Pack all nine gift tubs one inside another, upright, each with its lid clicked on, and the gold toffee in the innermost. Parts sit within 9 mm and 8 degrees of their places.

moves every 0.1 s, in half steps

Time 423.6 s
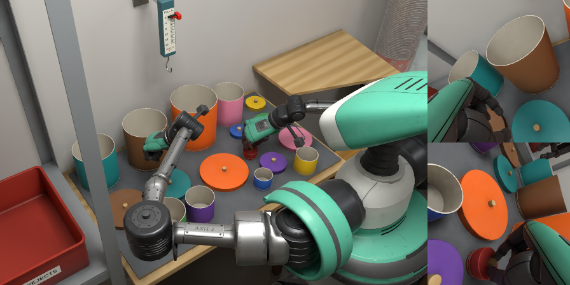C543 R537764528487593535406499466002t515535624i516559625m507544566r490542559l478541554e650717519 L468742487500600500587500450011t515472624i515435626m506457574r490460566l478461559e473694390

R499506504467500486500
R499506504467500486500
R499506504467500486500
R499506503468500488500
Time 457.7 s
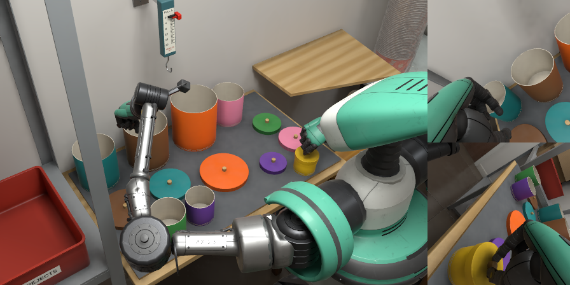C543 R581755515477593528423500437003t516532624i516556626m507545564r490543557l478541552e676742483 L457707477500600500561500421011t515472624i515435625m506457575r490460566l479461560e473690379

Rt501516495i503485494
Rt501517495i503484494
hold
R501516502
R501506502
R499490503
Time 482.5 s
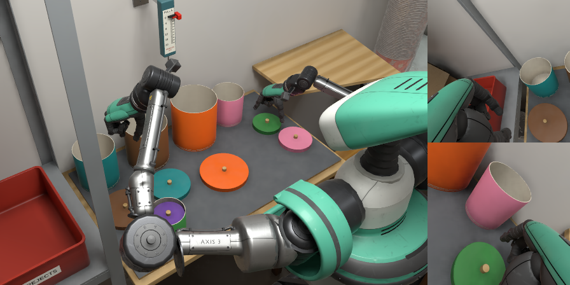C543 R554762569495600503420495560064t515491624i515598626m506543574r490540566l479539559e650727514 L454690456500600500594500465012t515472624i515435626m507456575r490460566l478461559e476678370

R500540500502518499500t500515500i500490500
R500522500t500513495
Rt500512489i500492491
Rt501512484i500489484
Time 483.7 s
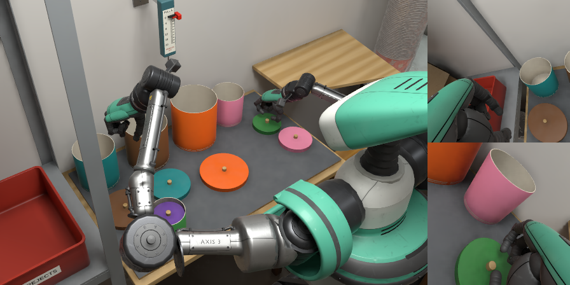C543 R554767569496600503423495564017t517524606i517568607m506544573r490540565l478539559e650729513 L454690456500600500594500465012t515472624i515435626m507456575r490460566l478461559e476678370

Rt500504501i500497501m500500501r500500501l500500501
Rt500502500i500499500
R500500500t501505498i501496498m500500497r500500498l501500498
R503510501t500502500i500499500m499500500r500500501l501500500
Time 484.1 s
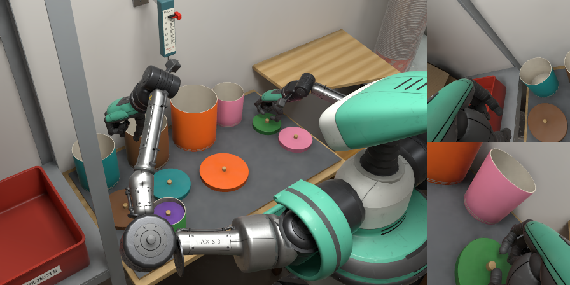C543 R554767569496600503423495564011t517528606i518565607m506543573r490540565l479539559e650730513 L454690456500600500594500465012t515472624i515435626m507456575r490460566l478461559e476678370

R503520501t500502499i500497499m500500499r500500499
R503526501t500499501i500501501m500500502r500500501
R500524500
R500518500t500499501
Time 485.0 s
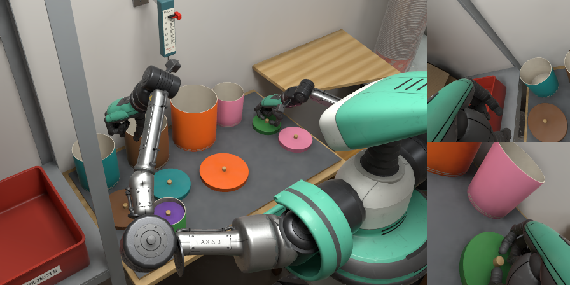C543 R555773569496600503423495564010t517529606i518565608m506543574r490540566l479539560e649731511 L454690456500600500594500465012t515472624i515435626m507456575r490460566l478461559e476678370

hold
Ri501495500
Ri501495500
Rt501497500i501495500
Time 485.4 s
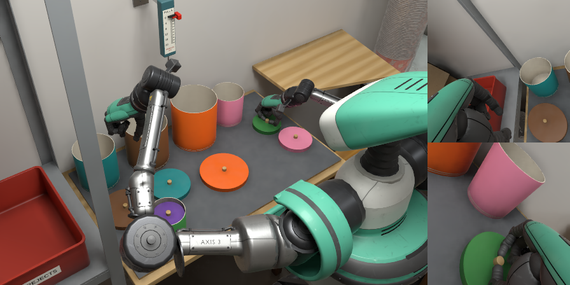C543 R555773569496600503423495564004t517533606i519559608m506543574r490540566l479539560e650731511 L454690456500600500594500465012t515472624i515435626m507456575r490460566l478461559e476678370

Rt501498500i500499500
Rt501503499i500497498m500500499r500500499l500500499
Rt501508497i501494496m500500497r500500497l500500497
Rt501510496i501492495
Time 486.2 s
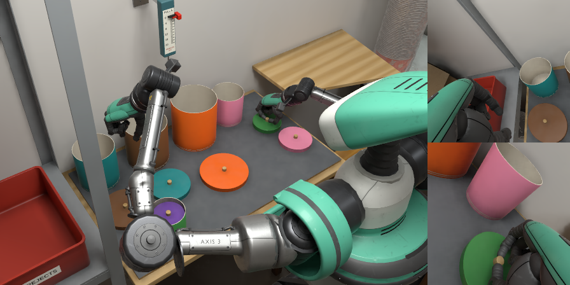C543 R554770569496600503423495564002t518534606i519558608m506544569r490540561l479540555e650731512 L454690457500600500594500465012t515472624i515435626m507456575r490460566l478461559e476678370

R481434471500492500500m500500497r500500497l500500498e496480514
R466434446500490500500
R453442427500488500500m500500497r500501497l500500498
R442456414500484500500
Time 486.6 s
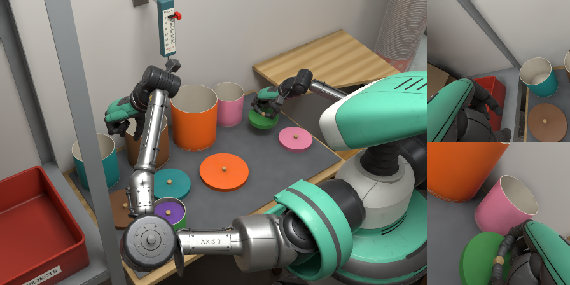C543 R548757559495600504419494559002t518534606i519558608m506544566r490540558l479540553e648728514 L454690456500600500594500465012t515472624i515435626m507456575r490460566l478461559e476678370

R439468411500482500500
R439478407498482501500m500501498r499501499l500501499
R439484405498480501500
R439488407500480500500
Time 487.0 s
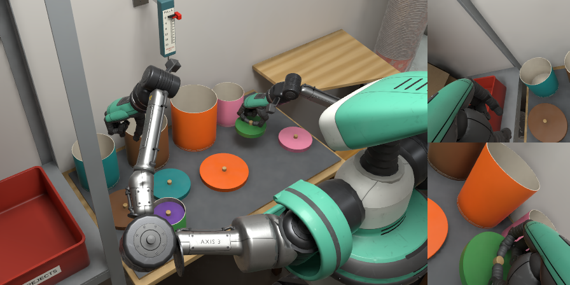C543 R535752540495600503412494547002t518534606i519558608m506544563r490541557l478541552e639730514 L454690456500600500594500465012t515472624i515435626m507456575r490460566l478461559e476678370

R438486408500478500500m500501499r500502499l500501499
R437486406500478500500
R439486405500478500500
R439486405498478501500
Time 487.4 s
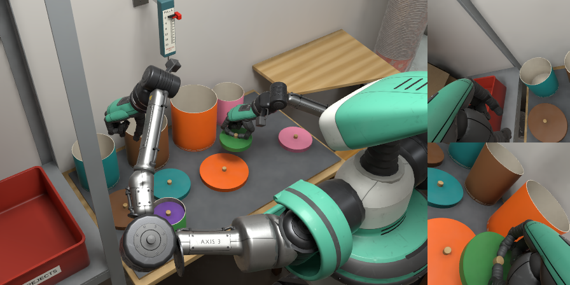C543 R522749520495600502406494533003t518534606i519558608m506545563r490543556l478542551e627732513 L454690456500600500594500465012t515472624i515435626m507456575r490460566l478461559e476678370

R439488407498476501500e437496490
R439486407500476500500
R439486405500478500500
R439486405498478501500
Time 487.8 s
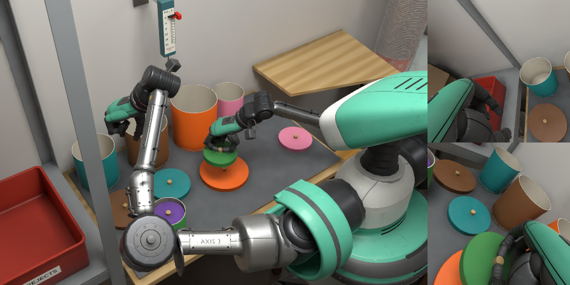C543 R509747501495600501402495517003t518534606i519558608m506545563r490543556l478542551e613731510 L454690456500600500594500465012t515472624i515435626m507456575r490460566l478461559e476678370

R439486405498478501500
R439488407501480502500
R439486407501480502500
R439486407501480502500
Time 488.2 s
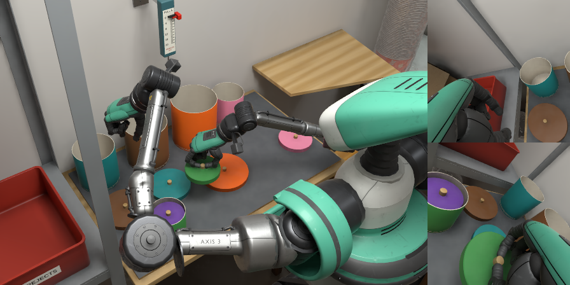C543 R496744481495600500400495502003t518534606i519558608m506545563r490543556l478542551e598729503 L454690456500600500594500465012t515472624i515435626m507456575r490460566l478461559e476678370

R439486405500482500500e430474463
R439488405498484501500e433456473
R439490405499484503500e438438480
R443494412499486503500e442428480
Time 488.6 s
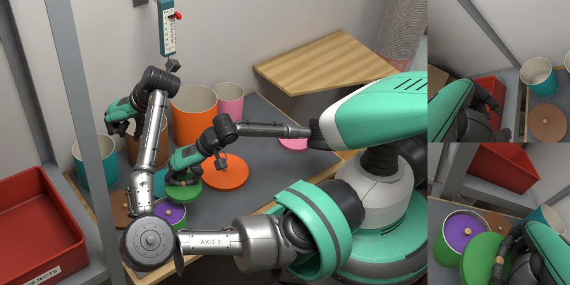C543 R483742461495600500401495489003t518534606i519558608m506545563r490543556l478542551e584721497 L454690456500600500594500465012t515472624i515435626m507456575r490460566l478461559e476678370

R449500421501488502500e448430478
R462512441e461448480
R476518462499496503500e478470485
R488512485e492486494
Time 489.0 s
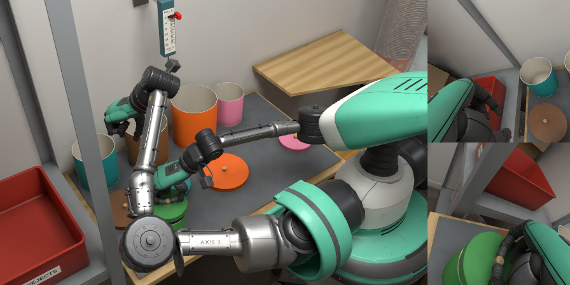C543 R475744448495600500402495483003t518534606i519558608m506545563r490543556l478542551e575709493 L454690456500600500594500465012t515472624i515435626m507456575r490460566l478461559e476678370

R497504497
hold
hold
R501508504
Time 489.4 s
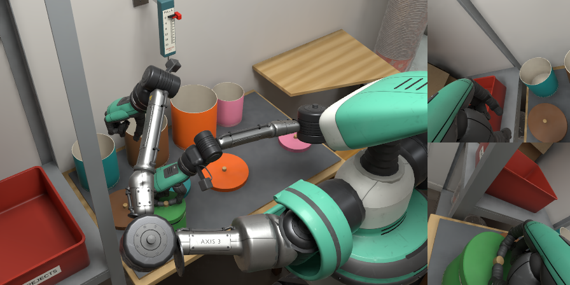C543 R474745448494600499402494483003t518534606i519558608m506545563r490543556l478542551e575709492 L454690457500600500594500465012t515472624i515435626m507456575r490460566l478461559e476678370

R505516507e503498508
R504518505e503490509
R501516504e500488506
R500518500e499492503
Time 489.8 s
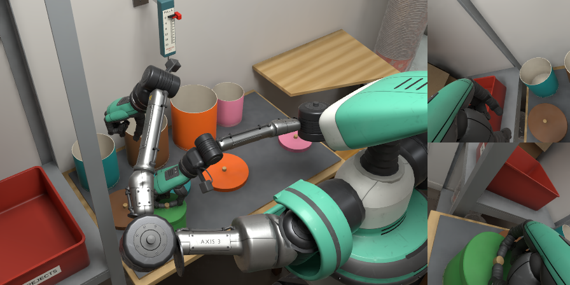C543 R475748448494600499402494483003t518534606i519558608m506545563r490543556l478542551e576708494 L454690457500600500594500465012t515472624i515435626m507456575r490460566l478461559e476678370

R500520500e499496503
R500520500e499494503
R500518500e499494503
R501520502
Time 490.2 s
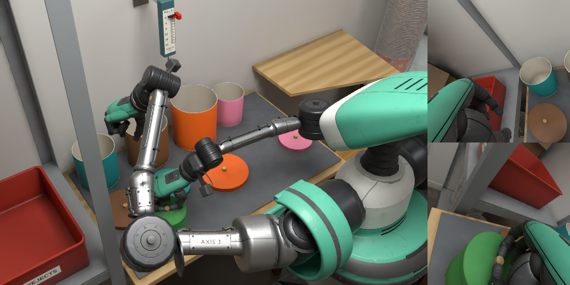C543 R475751448494600499402494483003t518534606i519558608m506545563r490543556l478542551e576706495 L454690456500600500594500465012t515472624i515435626m507456575r490460566l478461559e476678370

R501526502
R500526500
hold
hold
R498514501
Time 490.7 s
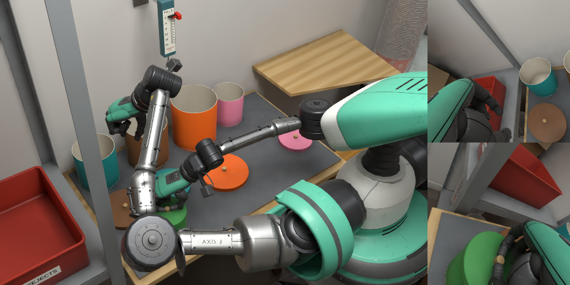C543 R475752448493600499402493483003t518534605i519558607m506545563r490543556l478542551e576706495 L455690456500600500594500465012t515472624i515435626m507456575r490460566l478461559e476678370

R499502503
R499486503
R501468504e498470507
R508444512500504500500e502448516
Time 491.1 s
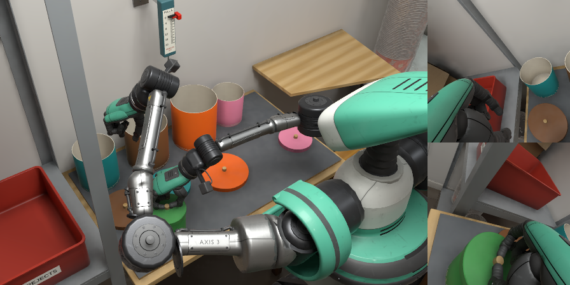C543 R475748449494600499402494483003t518534606i519558608m506545563r490543556l478542551e576704495 L453690456500600500594500465012t515472624i515435626m507456575r490460566l478461559e476678370

R516430522500508500500e511452524
R527424539500510500500e522472532
R535424556500510500500
R540430571499512498500
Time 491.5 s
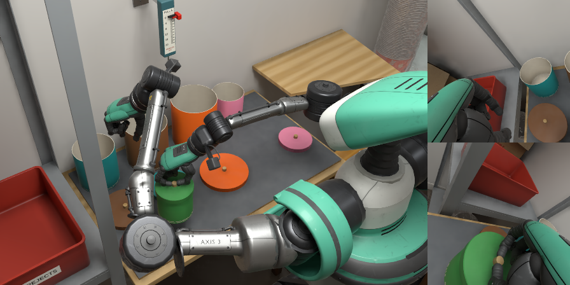C543 R481733458494600500401494490003t518534606i519558608m506545563r490543556l478542551e580696502 L454690456500600500594500465012t515472624i515435626m507456575r490460566l478461559e476678370

R544438578499514498500
R546444581500516500500
R548448583500516500500 L502498499
R547452585499518498500e552478539
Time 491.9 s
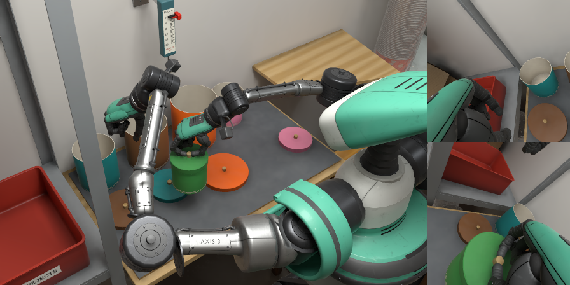C543 R490722475494600500400494502003t518534606i519558608m506545563r490543556l478542551e591693512 L454690456500600500594500465012t515472624i515435626m507456575r490460566l478461559e476678370

R546456588499518498500e553476536
R545460590499518498500
R543462591499518498500
R542462593501520497500
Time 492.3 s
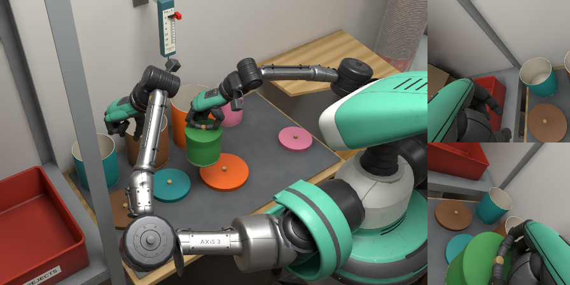C543 R499714494494600500401494515003t518534606i519558608m506545563r490543556l478542551e602689519 L454690457500600500594500465012t515472624i515435626m507456575r490460566l478461559e476678370

R540464594502520499500
R537466593500520500500
R535468594500520500500
R532470597500520500500e536482511
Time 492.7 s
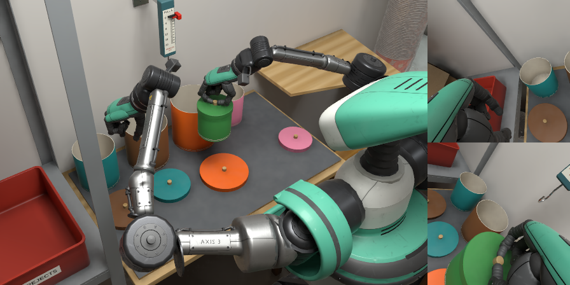C543 R507707513494600501405494529003t518534606i519558608m506545563r490543556l478542551e611687523 L454690456500600500594500465012t515472624i515435626m507456575r490460566l478461559e476678370

R529472600502520499500
R527474601502520499500
R525478599499520498500
R521480601500518500500
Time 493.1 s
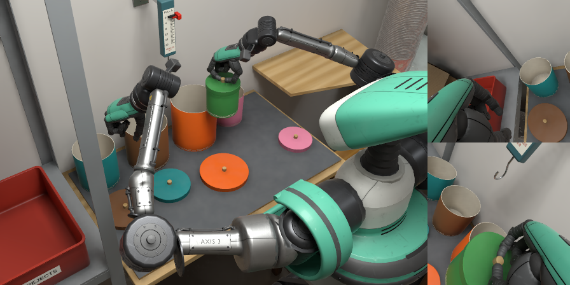C543 R512702534495600502410495543003t518534606i519558608m506545563r490543556l478542551e617685524 L454690456500600500594500465012t515472624i515435626m507456575r490460566l478461559e476678370

R519484601500518500500
R517488602502518499500
R515494603502518499500
R513502603502516499500
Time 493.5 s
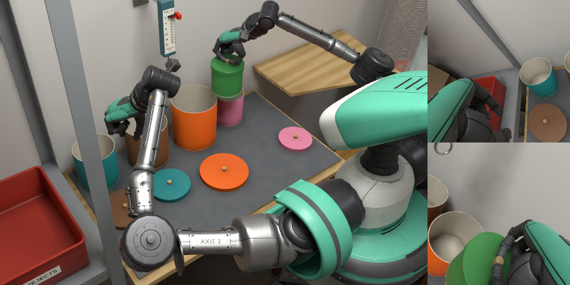C543 R516701556496600502416495554003t518534606i519558608m506545563r490543556l478542551e616684524 L454690456500600500594500465012t515472624i515435626m507456575r490460566l478461559e476678370

R513512603501516502500e488494496
R511528592501514502500
R509542580503512501500
R505556556502510499500
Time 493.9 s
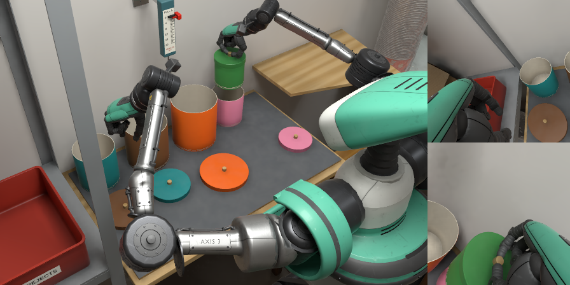C543 R518708575496600503421495561003t518534606i519558608m506545563r490543556l478542551e613684523 L454690457500600500594500465012t515472624i515435626m507456575r490460566l478461559e476678370

R503560537502508499500
R500554519
R501540508503504501500
R501520502
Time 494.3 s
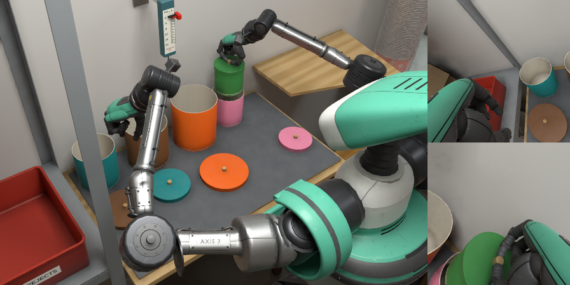C543 R518718579496600504424495564003t518534606i519558608m506545563r490543556l478542551e612689523 L454690457500600500594500465012t515472624i515435626m507456575r490460566l478461559e476678370

R501506497
hold
hold
hold
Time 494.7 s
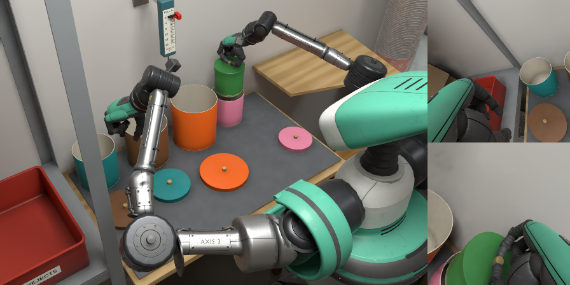C543 R518718579496600504424494564003t518534606i519558608m506545563r490543556l478542551e613689523 L454690457500600500594500465012t515472624i515435626m507456575r490460566l478461559e476678370

hold
hold
R499496498
hold
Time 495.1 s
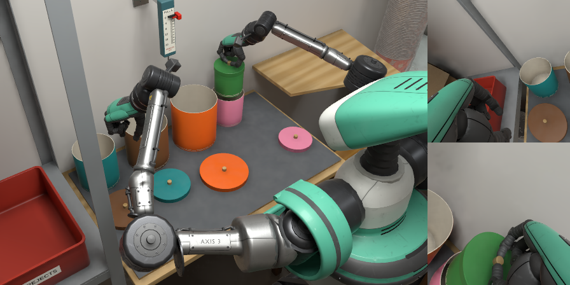C543 R518718579496600504424494564003t518534606i519558608m506545563r490543556l478542551e613689523 L454690457500600500594500465012t515472624i515435626m507456575r490460566l478461559e476678370

hold
hold
hold
hold
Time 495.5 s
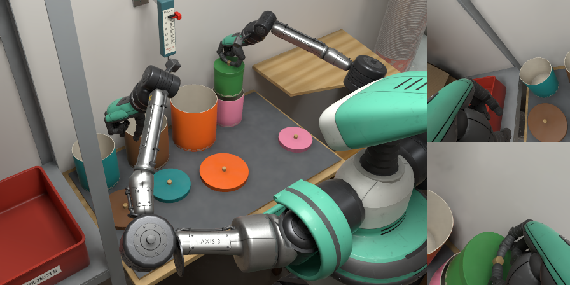C543 R518718579496600504424494564003t518534606i519558608m506545563r490543556l478542551e613689523 L454690457500600500594500465012t515472624i515435626m507456575r490460566l478461559e476678370

R502508499
R500518500
R500522500
R499522498
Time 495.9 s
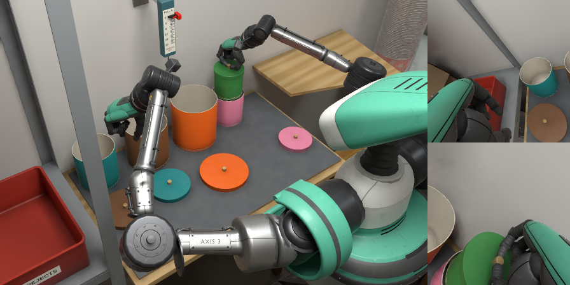C543 R518722579496600504424494564003t518534606i519558608m506545563r490543556l478542551e613691523 L454690457500600500594500465012t515472624i515435626m507456575r490460566l478461559e476678370

R501532497
R502546499
R503562501e507522502
R503570501
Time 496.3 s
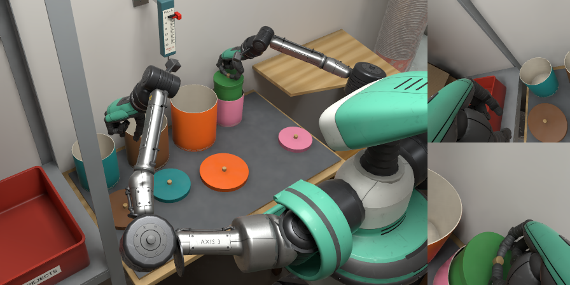C543 R518733579496600504424494564003t518534606i519558608m506545563r490543556l478542551e614695523 L454690456500600500594500465012t515472624i515435626m507456575r490460566l478461559e476678370

R502564499
R502552499
R502540499
R502534499
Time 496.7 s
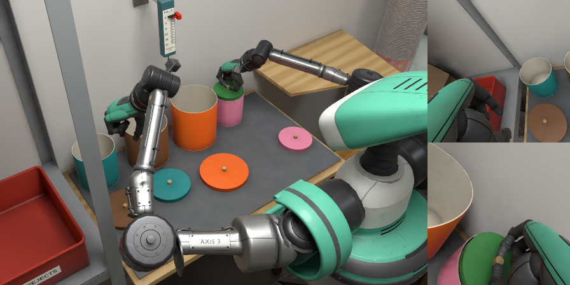C543 R518744579496600504424494564003t518534606i519558608m506545563r490543556l478542551e615700523 L454690457500600500594500465012t515472624i515435626m507456575r490460566l478461559e476678370

R500528500
R499526498
R499520498
R502516499t501507496i501492496
